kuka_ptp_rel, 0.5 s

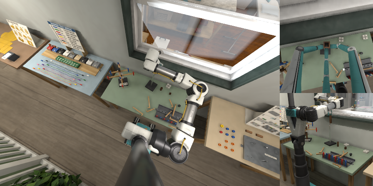R joints 100 7 -86 95 73 -98 -143, 635 100 427, 43 -10 -90, -61 -76 -21, 11, tips 0 -17 199, 16 9 199, -1 0 198. Torso joints 422. Base. Camera 38 19 1179, 35 15 -92, 39 -92 0

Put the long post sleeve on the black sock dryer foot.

PTP_REL {A1 -1.82, A2 -0.53, A3 -1.26, A4 0.04, A5 -1.33, A6 0.88, A7 1.68}
GRIP(0.0)
